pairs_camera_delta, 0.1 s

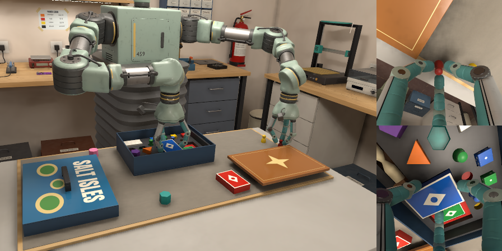R -65 60 1067, -5 91 41, 54 -32 78, 65, tips 0 -41 146, 35 20 147, -35 20 146. L 347 53 1211, -6 93 35, -100 -5 -4, 20, tips 0 18 146, 15 -9 147, -15 -9 146. Base. Camera 501, 6 -93 -36

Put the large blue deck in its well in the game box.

R: position x=-1 y=+6 z=+2 rotation rx=+0.0 ry=+0.1 rz=+0.1 grip=-15 thumb thumb_x=+0 thumb_y=+4 thumb_z=-1 index index_x=-5 index_y=-2 index_z=-2 middle middle_x=+4 middle_y=-4 middle_z=-1 | L: position x=+0 y=+0 z=+0 grip=-1 index index_x=+0 index_y=+0 index_z=+0 middle middle_x=+0 middle_y=+0 middle_z=+0 | base forward=+0 left=+0 turn_left=+0.0
